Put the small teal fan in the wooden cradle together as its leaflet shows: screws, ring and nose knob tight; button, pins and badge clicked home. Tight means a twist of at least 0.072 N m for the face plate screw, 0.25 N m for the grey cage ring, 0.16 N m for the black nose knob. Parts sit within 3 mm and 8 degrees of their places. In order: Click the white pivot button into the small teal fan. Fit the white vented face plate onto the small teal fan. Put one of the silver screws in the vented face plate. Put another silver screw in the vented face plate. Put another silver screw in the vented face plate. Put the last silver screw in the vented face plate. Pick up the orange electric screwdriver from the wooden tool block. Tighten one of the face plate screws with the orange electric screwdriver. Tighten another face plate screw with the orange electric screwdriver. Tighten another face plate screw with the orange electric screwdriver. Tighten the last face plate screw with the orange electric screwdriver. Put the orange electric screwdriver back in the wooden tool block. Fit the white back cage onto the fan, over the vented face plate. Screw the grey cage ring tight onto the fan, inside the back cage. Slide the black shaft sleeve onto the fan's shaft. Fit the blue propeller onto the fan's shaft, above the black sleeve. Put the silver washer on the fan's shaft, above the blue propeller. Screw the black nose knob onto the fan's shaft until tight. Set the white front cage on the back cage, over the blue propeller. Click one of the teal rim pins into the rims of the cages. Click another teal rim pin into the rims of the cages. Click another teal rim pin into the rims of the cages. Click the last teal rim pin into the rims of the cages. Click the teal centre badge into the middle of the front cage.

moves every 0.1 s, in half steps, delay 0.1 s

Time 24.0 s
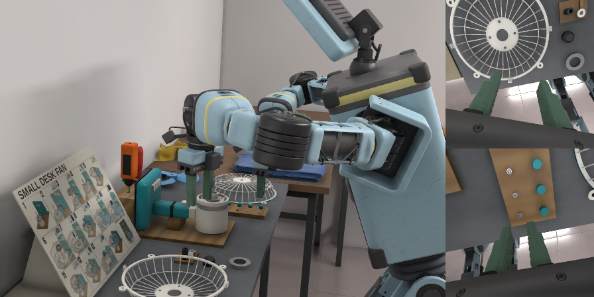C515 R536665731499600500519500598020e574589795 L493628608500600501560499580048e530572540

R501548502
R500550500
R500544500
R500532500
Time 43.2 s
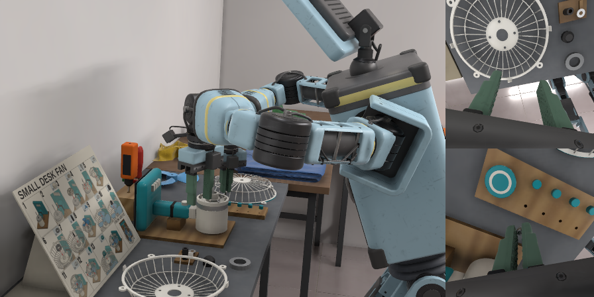C515 R508661731499600500592501539008e560587786 L493628608500600501560500580048e530572540

R473424429500566500500
R475428430500568500500
R475428430500568500500
R474434428500570500500
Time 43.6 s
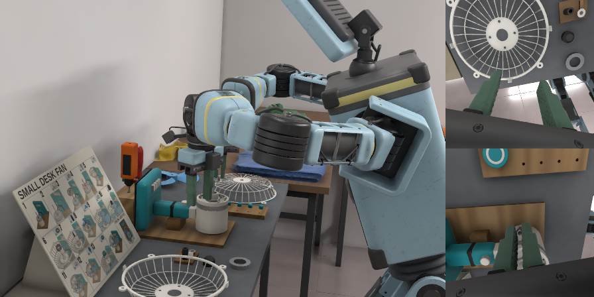C515 R503645716499600501599501490008e550580776 L493628608500600501560500580048e530573540

R473444423500574500500
R471478417500578500500e457480426
R471518419500576500500e459500425
R476550440499558503500e469520443
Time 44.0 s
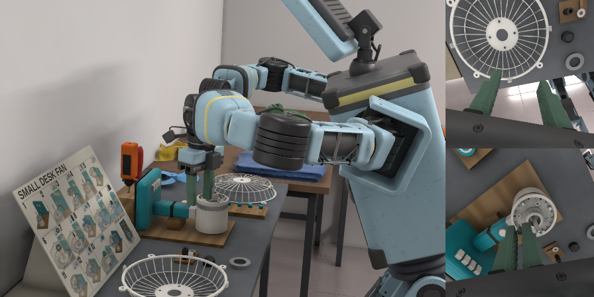C515 R497634699500600501579500439008e541575762 L493628608500600500560500580048e530573540

R486564465499536503500
R495552485499518503500
R498534494501508502500
R499514496
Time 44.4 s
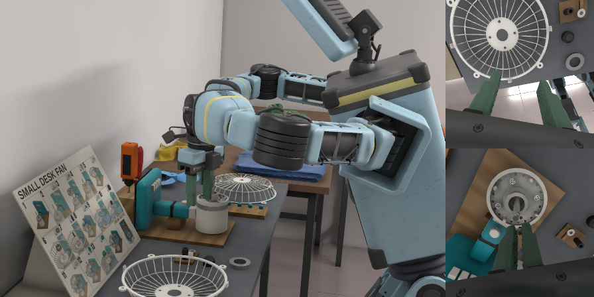C515 R494645690499600500557501418008e536580753 L493628608500600500560500580048e530573540

hold
hold
hold
R501514502
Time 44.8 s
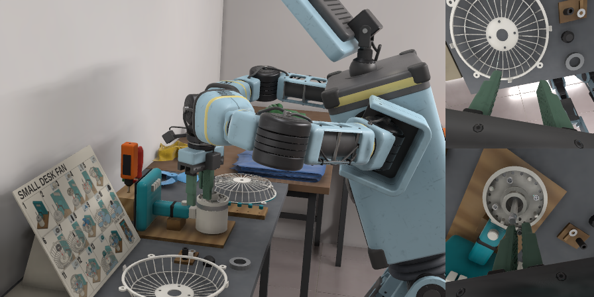C515 R494647689499600501556501417008e536581753 L493628608500600501560500580048e530572540

R502528499
R502530499
R500522500
R500518500
